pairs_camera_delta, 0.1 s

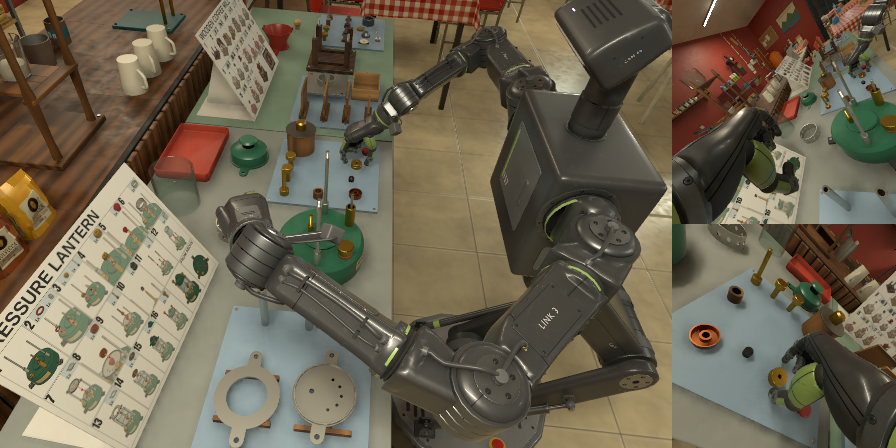R 57 -180 1294, -6 71 71, -99 -10 2, 29, tips 15 17 124, 15 77 125, 6 43 74, -10 40 66, -21 39 60. L -135 20 766, -15 40 90, 27 90 -35, 28, tips 16 -17 107, 16 -76 108, 6 -44 74, -10 -40 66, -21 -39 59. Base. Camera 808, 5 -71 -71

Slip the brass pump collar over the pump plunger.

R: position x=+1 y=+4 z=+4 thumb thumb_x=+0 thumb_y=+0 thumb_z=+0 middle middle_x=+0 middle_y=+0 middle_z=-1 ring ring_x=+0 ring_y=+0 ring_z=+0 little little_x=+1 little_y=+0 little_z=-1 | L: position x=+0 y=+0 z=+0 grip=+1 thumb thumb_x=+0 thumb_y=+0 thumb_z=+0 middle middle_x=+0 middle_y=+0 middle_z=-1 little little_x=-1 little_y=+0 little_z=+0 | base forward=+0 left=+0 turn_left=+0.0
